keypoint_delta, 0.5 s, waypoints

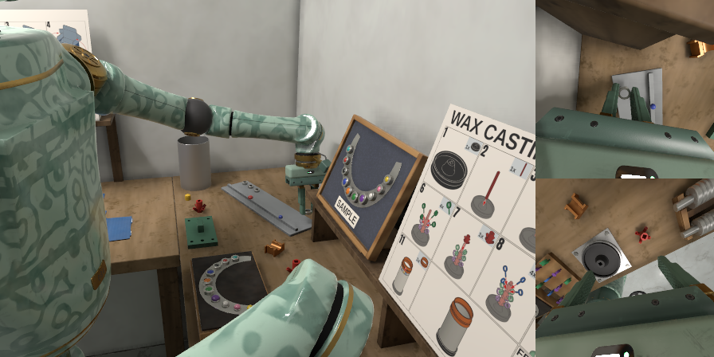R 35 432 252, 0 100 0, -6 0 -100, 110. L 112 526 1026, 4 98 -17, -97 -1 -25, 21. Base. Camera 1394, 0 39 92, 100 -1 0

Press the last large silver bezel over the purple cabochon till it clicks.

L464464477521501504481501494 B500500500
